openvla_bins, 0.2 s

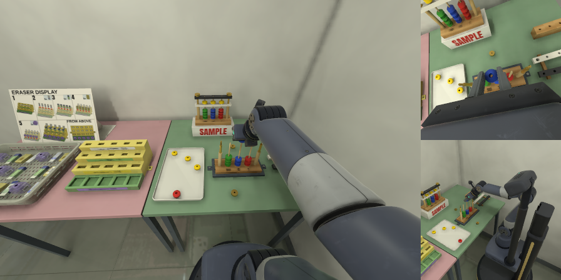R 127 -8 553, -3 17 99, 100 -2 3, 29. Base. Camera 539, 0 -76 -65

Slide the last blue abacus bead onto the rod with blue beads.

128 136 134 128 128 128 57 128 128 128
